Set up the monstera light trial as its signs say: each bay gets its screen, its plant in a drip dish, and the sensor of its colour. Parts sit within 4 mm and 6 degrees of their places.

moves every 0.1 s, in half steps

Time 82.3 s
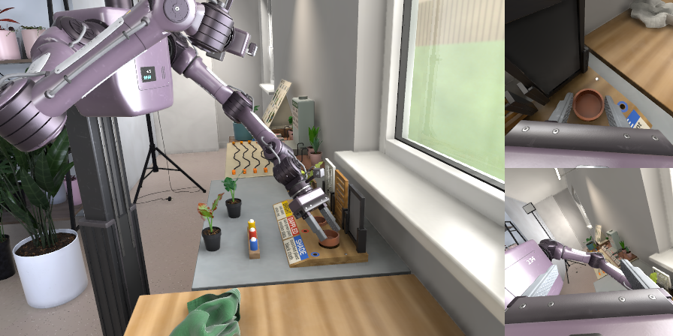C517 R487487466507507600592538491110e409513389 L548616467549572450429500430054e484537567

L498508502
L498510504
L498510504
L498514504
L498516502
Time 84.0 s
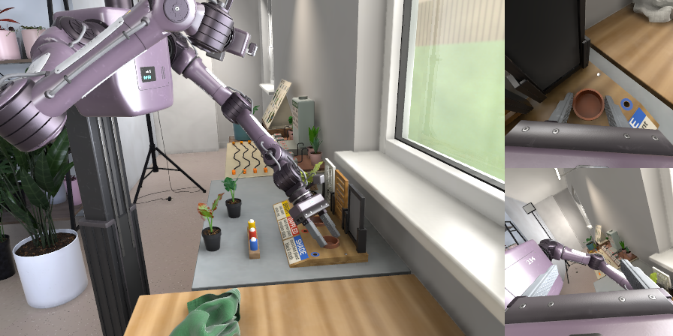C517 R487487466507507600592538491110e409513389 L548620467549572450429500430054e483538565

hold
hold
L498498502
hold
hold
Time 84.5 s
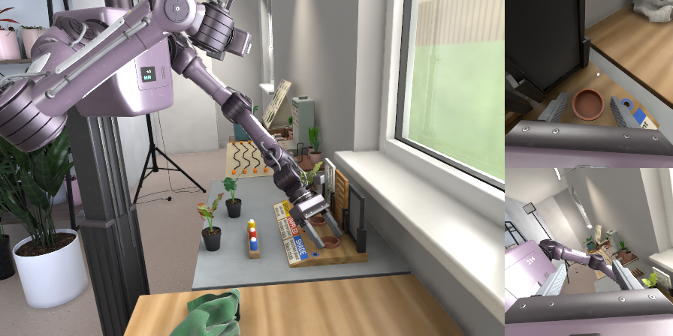C517 R487487466507507600592538491080e409513389 L548621467549572450429500430076e483538565

hold
R497508512 L491492511
R502524526 L476484526
R507544543 L463474546
R510560559 L452464563
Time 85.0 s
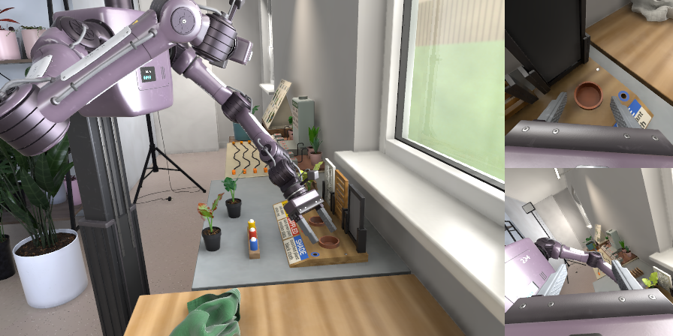C517 R488491469507506600592538491078e410516390 L545618470549572450429500430076e482538574

R511568567 L449460575498496500500
R513572567 L450460581498488500500
R514574565498502500500 L456460583500482498500
R514576565 L460462585500480498500
R514576563494508500500 L464464590498478498500
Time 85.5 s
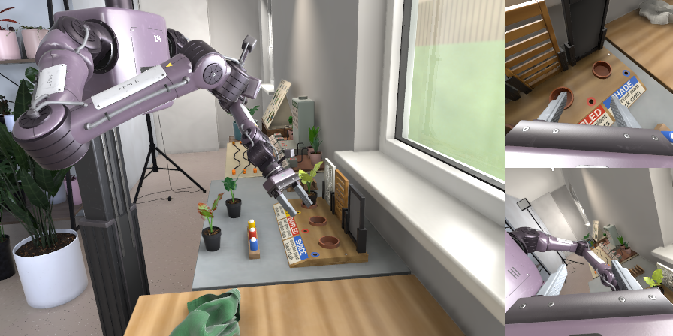C517 R492513489507507600592538491078e415524396 L531607494555571456437500422076e477533599

R512578563488514499500 L465466594498476498500
R506582561484518499500 L467468596500474500500
R500584558482520499500 L469468596500474500500
R494586554480522499500 L471470596498476498500
R489586547480524499500 L473474596498478498500
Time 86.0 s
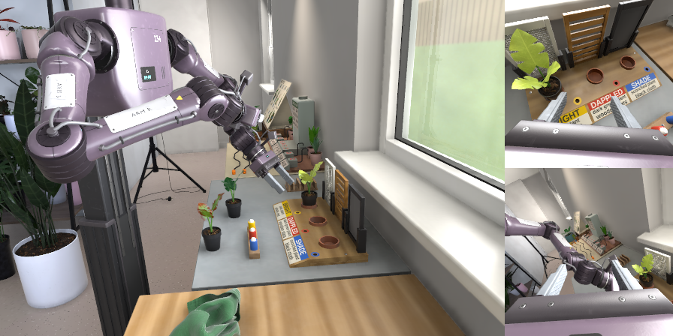C517 R494534504521519596590535473078e413532401 L523598518563570468455500411076e468523618

R481588543480526499500 L473476598500478498500
R473590538478526500500 L471478598500478498500
R466588534478524500500e456532525 L471482598500484498500
R460586529478524498500 L471484596
R454586525478526498500 L471488596
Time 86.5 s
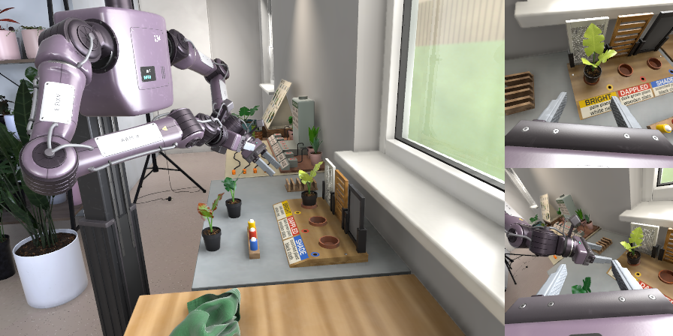C517 R488558515542537583581526447078e402540408 L516592545569569479471500404076e459506632

R448582520480526499500 L473492596
R445582516480526499500 L475496597
R445582514480524499500 L476496591
R447584512480522499500 L479496577
R449584512480522499500 L484496559
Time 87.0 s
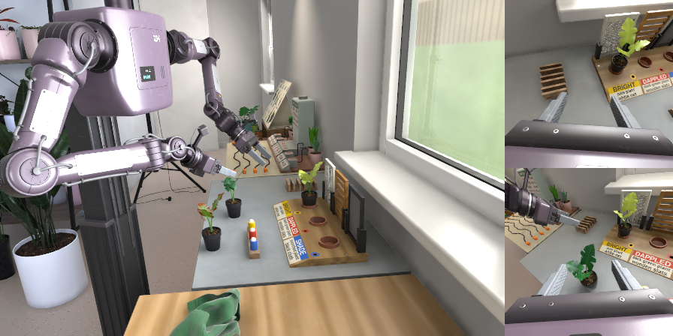C517 R474582521560551562566513426078e384546417 L509591571569569479471500404076e451485638

R453584511482522499500e477522544 L492496535
R459584511484520499500e526522526 L495498514
R472572506486516499500e549520515
R486556501490510499500e541516515
R494536500496506500500e525510512
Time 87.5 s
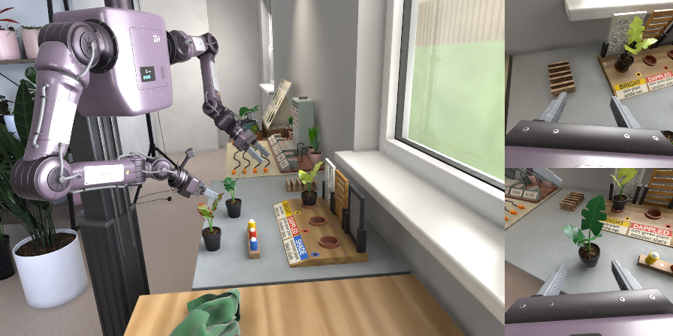C517 R463605524569559542552500415078e387551425 L508591578569569479471500404076e450482638

R496514500
hold
hold
hold
hold
hold
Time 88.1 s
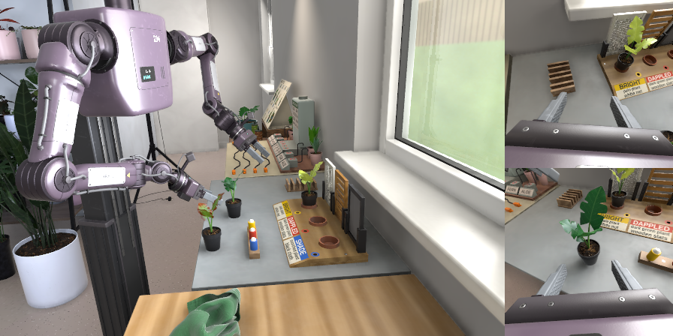C517 R463607524570559541551500414078e389552425 L508591578569569479471500404076e450482638

R498498498 L498498496
L498498494
hold
hold
hold
R512508507e522506508
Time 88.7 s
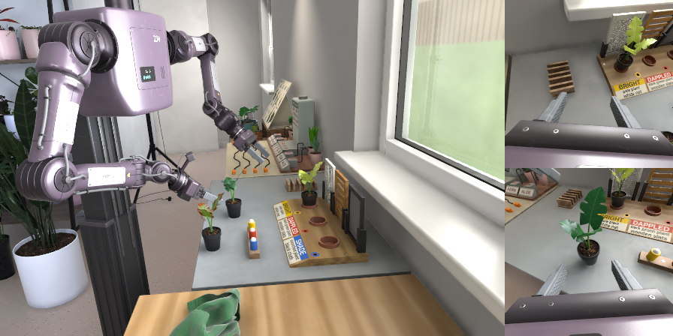C517 R463607524570559541551500414078e389552425 L508590577569569479471500404076e450482638

R527518516e545510513
R537522521e561512516
R541526523e557512522
R541526523e540512529
R535524520
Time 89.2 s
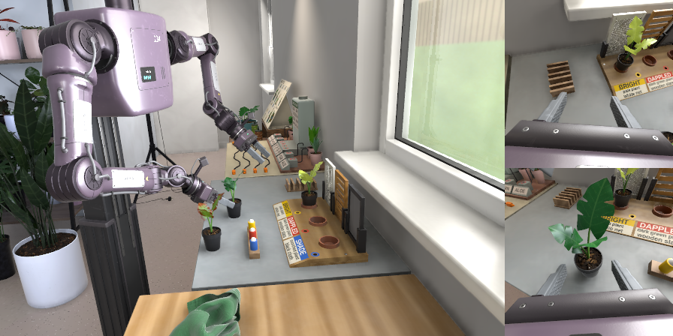C517 R473613530570559541551500414078e402555431 L508591577569569479471500404076e450482638

R527520516
R517514511
R508506505
hold
R498498498
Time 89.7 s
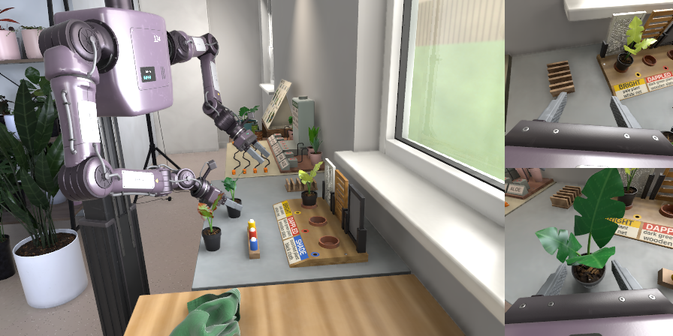C517 R478617533570559541551500414078e404556435 L508590577569569479471500404076e450482638

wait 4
R496500500
R496500500500500498500
hold
hold
R498498498500500500474
hold
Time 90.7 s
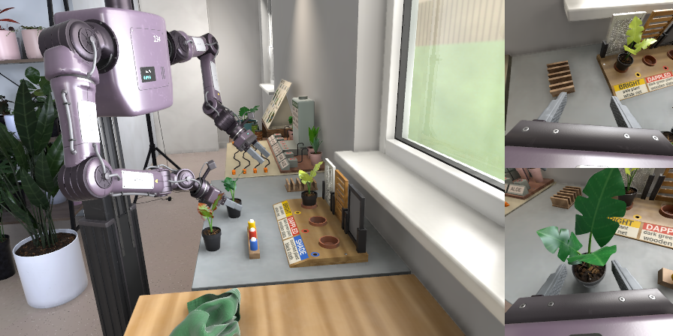C517 R478617533570559541551500414078e404556435 L508590577569569479471500404076e450482638

hold
hold
hold
hold
R500496498
R510480497
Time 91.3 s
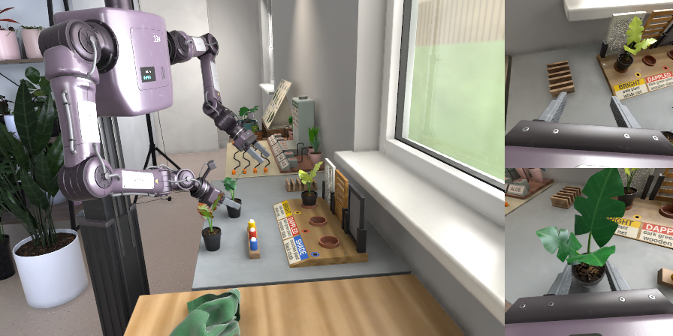C517 R478617533570559541551500414055e404556435 L508590577569569479471500404076e450482638

R527464492
R557458484500498500500
R582460476500496500500
R594464472500492500500
R596470469500490500500
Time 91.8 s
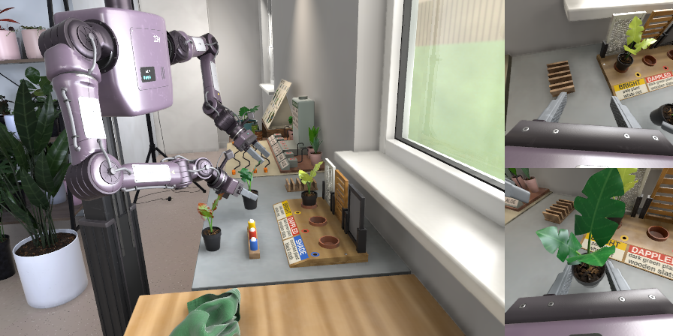C517 R493608529569559542553500415055e413553430 L508590577569569479471500404076e450482638

R595476463500490500500
R593480458502488500500
R591486454502488500500
R590492450500488498500
R588496446500488498500e548478501
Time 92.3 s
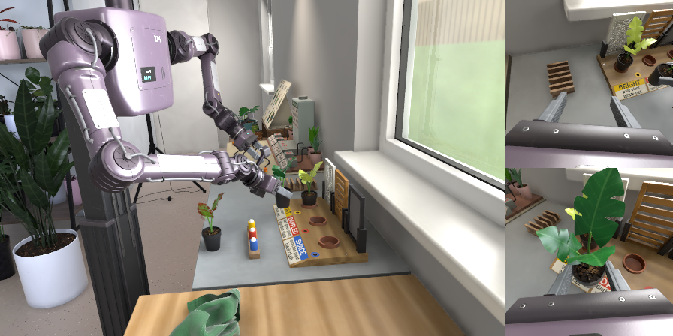C517 R522603517563559551563500422055e427547426 L508590577569569479471500404076e450482638

R584498442500490500500
R582502444500492500500
R576506447500492500500
R553516462
R528518478
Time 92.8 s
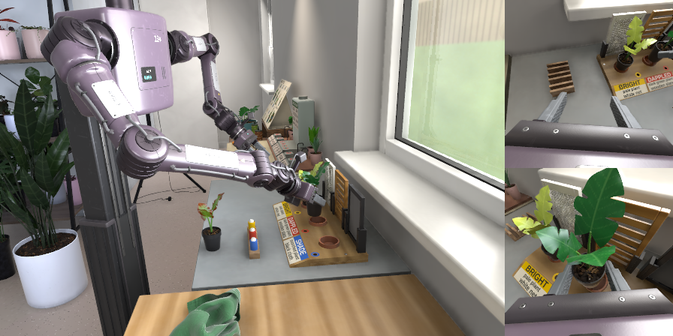C517 R544606503559559555568500427055e440540429 L508591577569569479471500404076e450482638

R509512491
hold
hold
R496498498
hold
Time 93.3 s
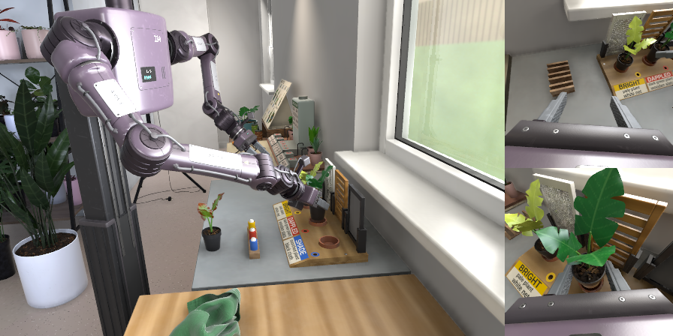C517 R545607502559559555568500427055e441540430 L508590577569569479471500404076e450482638

hold
R498504498
R498510500
R496514500
R496516500
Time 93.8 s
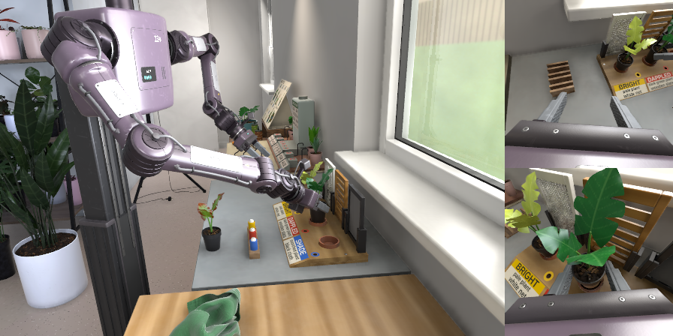C517 R545611502559559555568500427055e441540432 L508590577569569479471500404076e450482638

R496520498
R498520498
R498512498
hold
hold
R496498498500498500523
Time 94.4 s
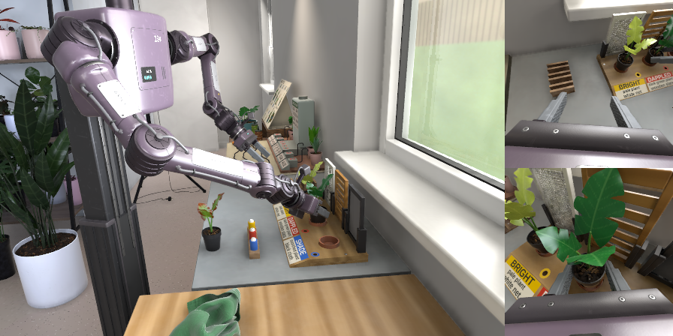C517 R546614502559559555568500427055e442541434 L508591577569569479471500404076e450482638

hold
hold
hold
hold
hold
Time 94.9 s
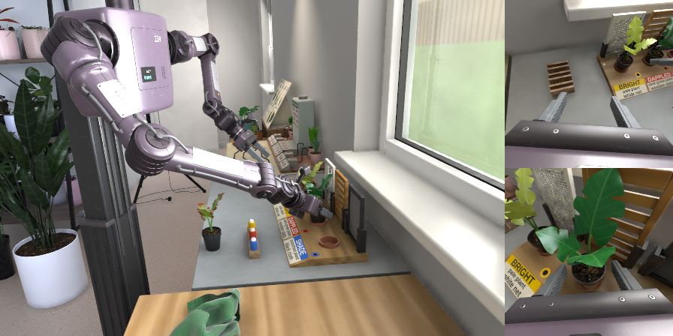C517 R546614502559559556569500428078e442541434 L508590577569569479471500404076e450482638

R494498496
R481490485500502500500
R466478470
R451466454500502498500
R440460442500504498500
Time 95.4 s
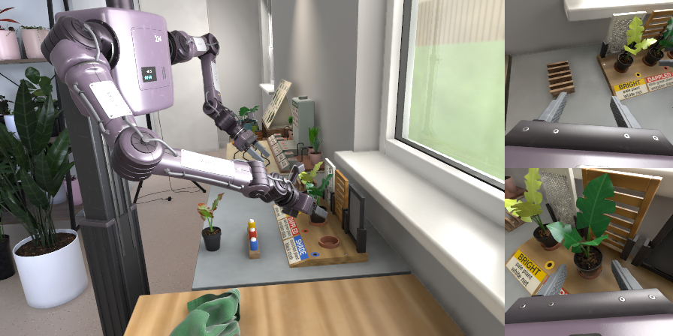C517 R539610496560559555568499427078e435541424 L508591577569569479471500404076e450482638

R434460435500506500500e431492431
R432458435500506500500
R432458435500506500500
R434460435502506500500
R434462435502506500500
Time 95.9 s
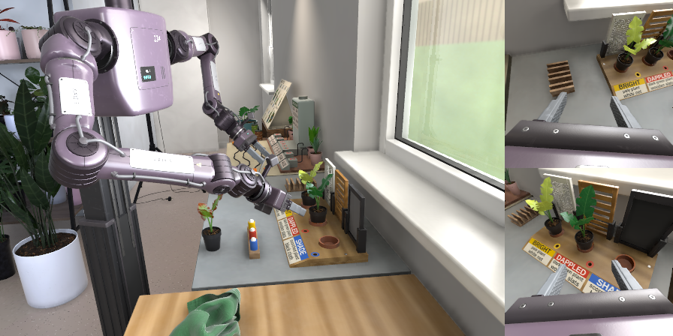C517 R521599478563559551563500423078e415536405 L508591577569569479471500404076e450482638

R432464433500506500500
R431466431500506500500
R431466431500506500500
R428468435500506500500
R426470441500506500500
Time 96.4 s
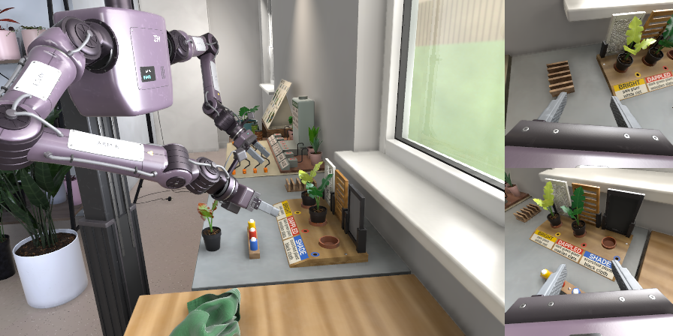C517 R502589460566559547558500419078e396520391 L508590577569569479471500404076e450482638

R419474452500506500500
R410478464500508500500
R405484481500508500500
R402490497500506500500
R403498515500506500500
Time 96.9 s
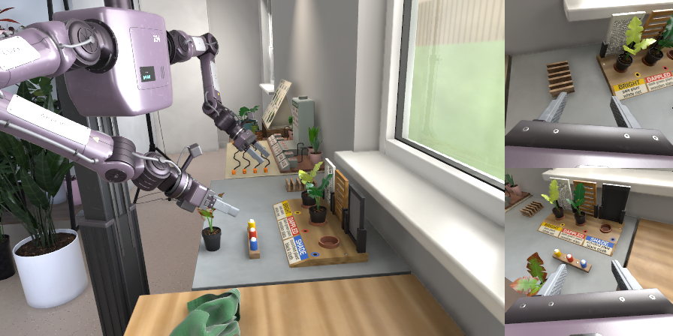C517 R480584452568560542553500415078e382497386 L508590577569569479471500404076e450482638

R404506529500506500500
R409512540500506500500
R417520546500506500500
R424536551500506500500
R434552552500506500500
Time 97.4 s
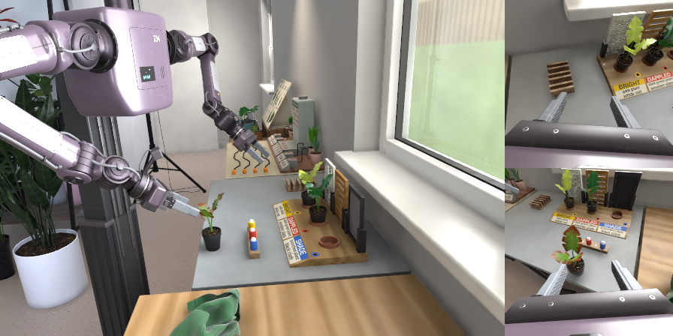C517 R454589463570560538547500412078e377498387 L508590577569569479471500404076e450482638

R459566543500506500500
R484576535
R500564524
R507546515
R506524506
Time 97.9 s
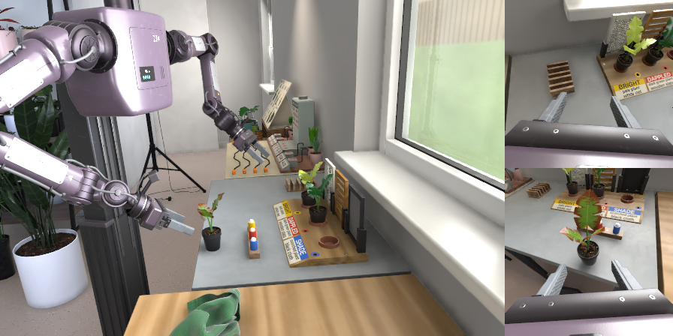C517 R450606471572560536545500411078e375517394 L508590577569569479471500404076e450482638

hold
hold
hold
R512508505
R527518512
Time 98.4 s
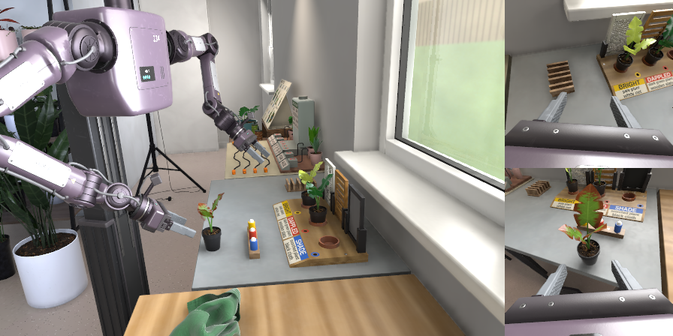C517 R451608472571560536545500411078e375519395 L508590577569569479471500404076e450482638

R537524519500502500500
R541526523
R541526521
R537526519
R529520514
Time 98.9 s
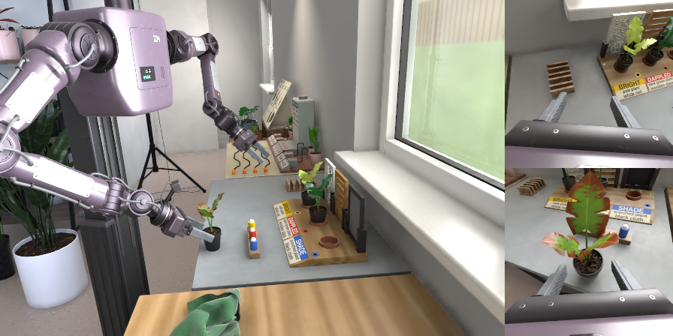C517 R461614477572560535544500410078e379530401 L508590577569569479471500404076e450482638

R519512509
R508506505
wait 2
R498498500
R498498500500500500474
hold
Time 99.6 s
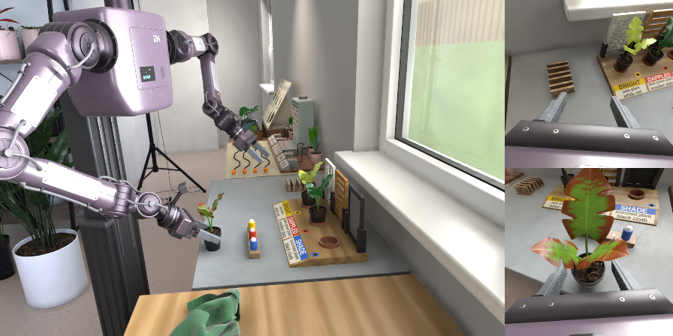C517 R465617479572560535544500410078e381532403 L508590577569569479471500404076e450482638

hold
hold
hold
hold
R500496500
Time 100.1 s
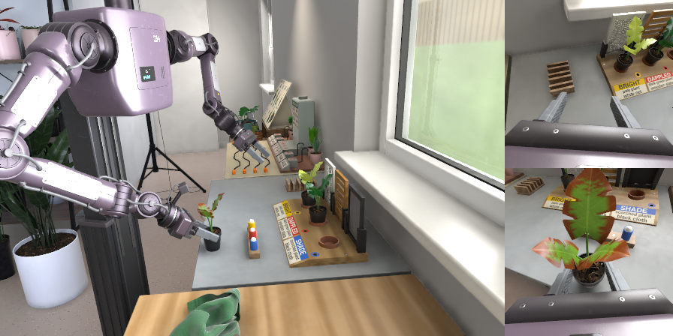C517 R465617479572560535544500410055e381532403 L508590577569569479471500404076e450482638

R510480499
R524458496
R551446492500502500500
R575440489500504500500
R587442488502504500500
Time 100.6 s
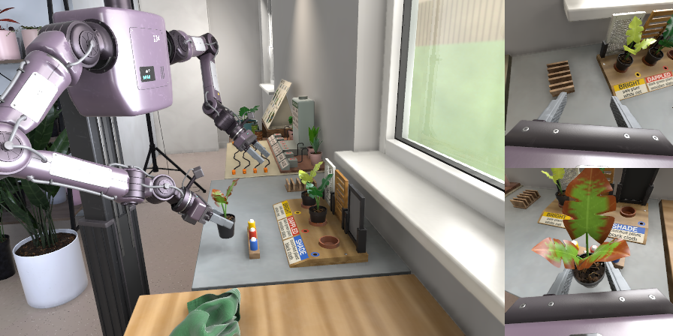C517 R479605477572561534543500410055e384530400 L508590577569569479471500404076e450482638

R591444486502504500500
R595452487500506498500
R597460487500506498500
R599474485500504500500
R603486485500504500500
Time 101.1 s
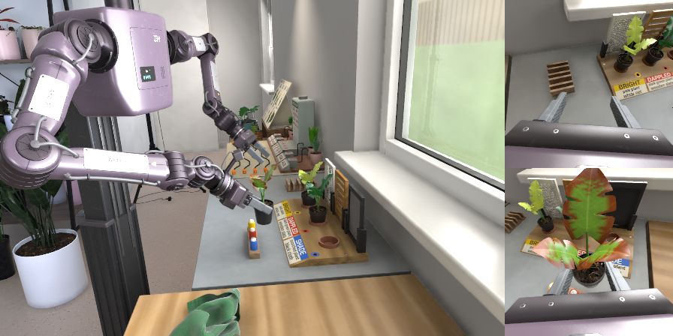C517 R504595474573560531539500408055e397534401 L508590577569569479471500404076e450482638

R603500485500506500500
R601512485500506500500
R601520485500504498500
R599526485500504498500
R593532486500504500500
